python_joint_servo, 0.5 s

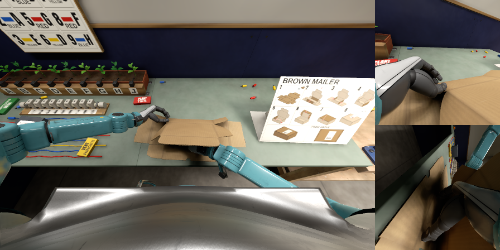R joints 5 31 -52 121 4 -44 -29, 349 -44 14, 64 -3 -76, 15 99 8, 96, tips 11 -14 121, 20 98 126, 4 106 125. L joints 58 49 -96 95 -4 -5 133, 466 108 44, -3 -77 -63, -100 4 0, 12, tips 23 -37 122, 21 -65 126, 4 -65 125. Torso joints 473. Base. Head 0 57. Camera 91 0 567, 54 0 -84, 0 -100 0
right.servo_j([0.096, 0.537, -0.908, 2.112, 0.062, -0.772, -0.506])
right.gripper.move(0.096)
right.move_thumb(0.011, -0.014, 0.121)
right.move_index(0.020, 0.098, 0.126)
right.move_middle(0.004, 0.106, 0.125)
left.servo_j([1.009, 0.863, -1.675, 1.661, -0.072, -0.094, 2.326])
left.gripper.move(0.012)
left.move_thumb(0.023, -0.037, 0.122)
left.move_index(0.021, -0.065, 0.126)
left.move_middle(0.004, -0.065, 0.125)
torso.move(0.473)
base.move(0.000, 0.000, 0.000)
head.move(0.001, 0.999)

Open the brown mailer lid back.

right.servo_j([0.197, 0.541, -0.926, 2.064, 0.261, -0.861, -0.506])
right.gripper.move(0.085)
right.move_thumb(0.021, -0.008, 0.122)
right.move_index(0.024, 0.093, 0.127)
left.servo_j([1.227, 0.737, -1.896, 1.401, 0.133, 0.181, 2.518])
left.gripper.move(0.034)
left.move_thumb(0.003, -0.015, 0.124)
left.move_index(0.021, -0.064, 0.126)
torso.move(0.472)
